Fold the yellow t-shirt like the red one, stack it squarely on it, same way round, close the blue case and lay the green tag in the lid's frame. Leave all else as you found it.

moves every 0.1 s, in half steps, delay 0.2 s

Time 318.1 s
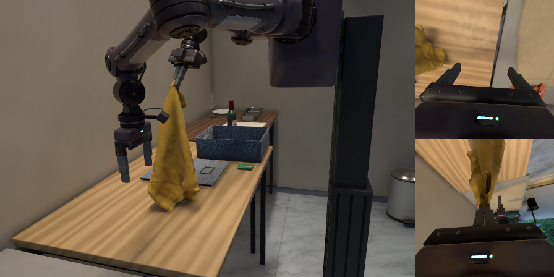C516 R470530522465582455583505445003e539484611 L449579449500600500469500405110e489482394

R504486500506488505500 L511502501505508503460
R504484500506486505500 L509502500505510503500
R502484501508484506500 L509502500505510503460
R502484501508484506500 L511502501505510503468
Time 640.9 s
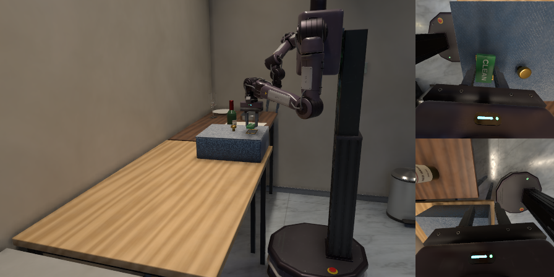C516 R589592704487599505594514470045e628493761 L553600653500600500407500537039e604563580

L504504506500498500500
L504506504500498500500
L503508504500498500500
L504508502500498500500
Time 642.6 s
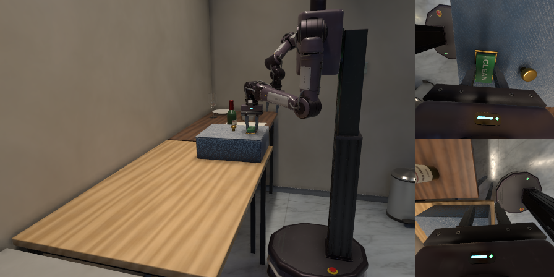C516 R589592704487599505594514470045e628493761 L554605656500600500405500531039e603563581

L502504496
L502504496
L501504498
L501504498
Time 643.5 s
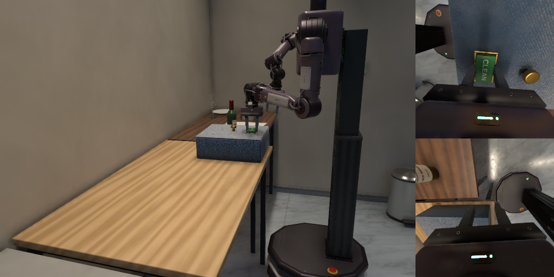C516 R589592704487599505594514470045e628493761 L554607656500600500405500531039e603563581

L501500498
hold
L502498496
hold
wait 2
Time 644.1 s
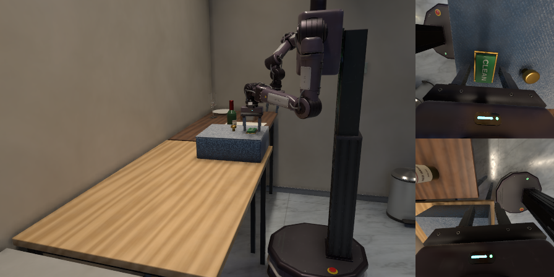C516 R589592704487599505594514470045e628493761 L554607656500600501405500531070e603563581

L501490498
L501478498
L501470498
L501468498
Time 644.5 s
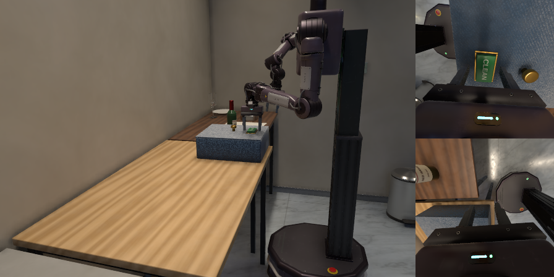C516 R589592704487599505594514470045e628493761 L554605656500600501405500531070e603563581

L501472498
L501476498
L501486498
hold
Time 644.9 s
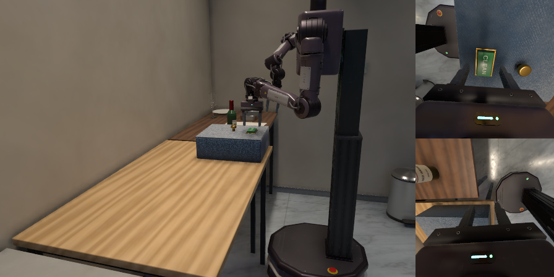C516 R589592704487599505594514470045e628493761 L554599656500600501405499531070e603563582

hold
L502498496
R502488496e498490499 L502488496e495490502
R502472496e498474499 L502472496e495474502
R501458498e500460500 L501458498500500500500e496462504
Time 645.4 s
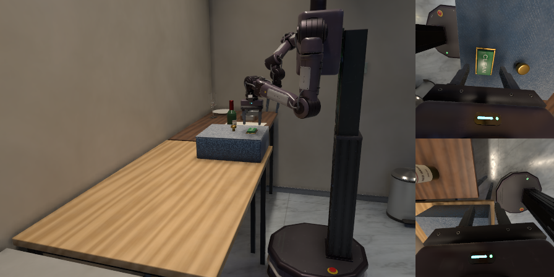C516 R589591704487599505594514470045e628492761 L554597656500600500405500531070e602562582

R501450498e502456501 L501452498e497458505
R502448496e502456501 L503450499e497458505
R502456496e498458499 L501456498e498458504
R501470498e496462500 L502468496e500458500
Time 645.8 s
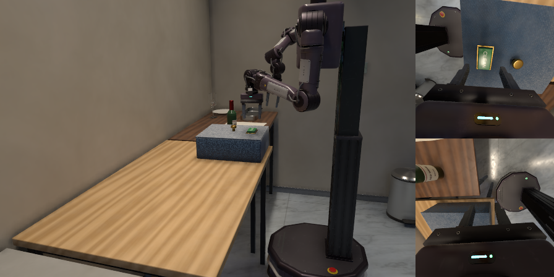C516 R589581704487599505594514470045e628483762 L554587656500600500405500531070e602554582

R501486498 Le500474500
hold
hold
hold
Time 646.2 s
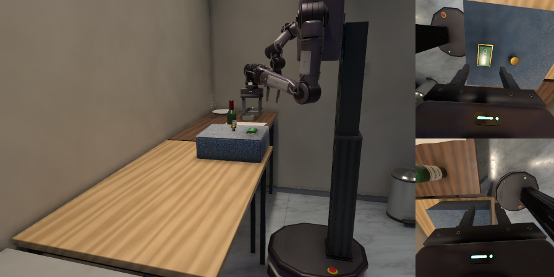C516 R589577704487599505594514470045e628478761 L554584656500600500405500531070e602548582

hold
L501498498 B499500500
B491500500
B477500500
B463500500
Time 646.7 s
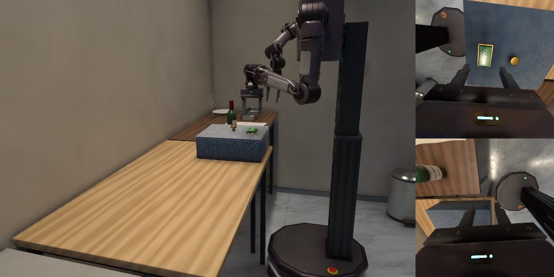C516 R589577704487599505594514470045e629478761 L554583656500600500405500531070e603548581

B452500500
B446500500
B446500500
B453500500
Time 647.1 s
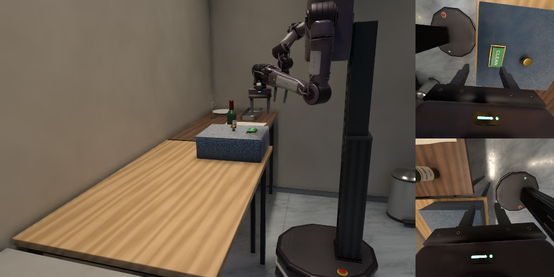C516 R606577698487599505594514470045e648478755 L571583651500600500405500531070e622548575

B466500501
B481500501
hold
hold
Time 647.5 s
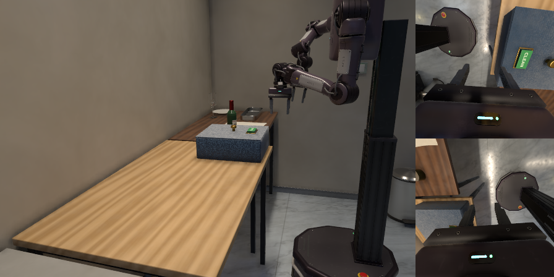C516 R625577692486599505594514470045e662478750 L590583645499600501405499531070e637548571

hold
hold
hold
hold
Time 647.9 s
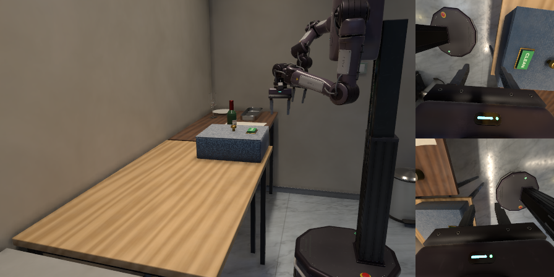C516 R622577693487599505594513470045e662478750 L587584645500600500405500531070e637548571

hold
hold
hold
hold
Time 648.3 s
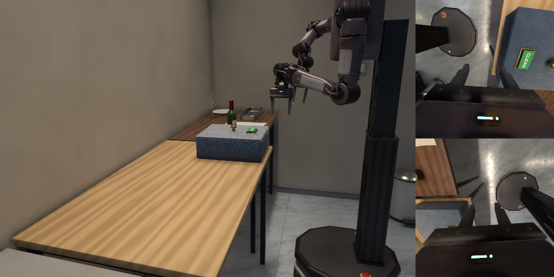C516 R624577692487599505594514470045e662478750 L589583645500600500405500531070e637548570

hold
hold
hold
hold
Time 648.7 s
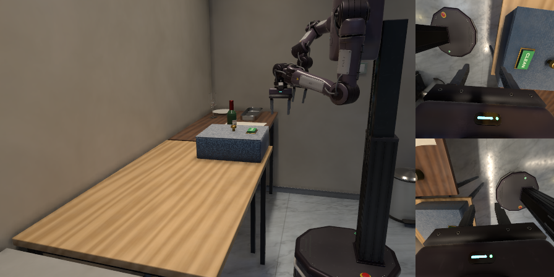C516 R623577692487599505594514470045e662478750 L588583645500600500405500531070e637548570

hold
hold
hold
hold
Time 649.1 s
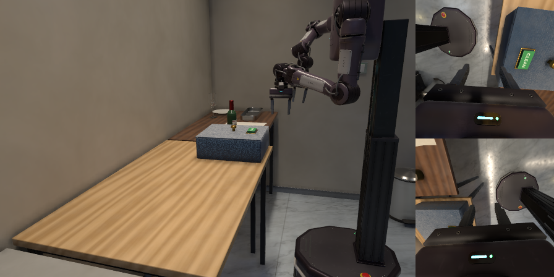C516 R623577692487599505594514470045e662478750 L589583645500600500405500531070e637548570

hold
hold
hold
hold
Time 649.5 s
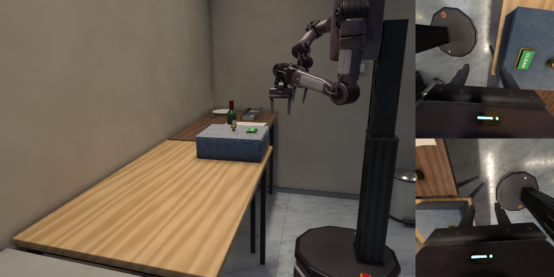C516 R623577692487599505594514470045e662478750 L589583645500600500405500531070e637548570

hold
hold
hold
hold
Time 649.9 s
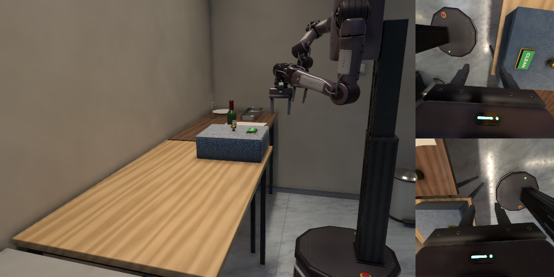C516 R623577692487599505594514470045e662478750 L589583645500600500405500531070e637548570

done
